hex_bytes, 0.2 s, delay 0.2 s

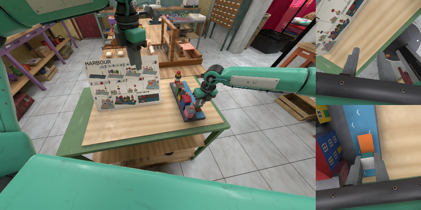R 247 481 409, -2 100 0, 98 2 17, 21. L -87 209 384, 0 100 1, 64 1 -77, 34. Base. Camera 555, 0 76 65, 100 0 0

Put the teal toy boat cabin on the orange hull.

800800804800800800FFB800800800800800800B1E800800800
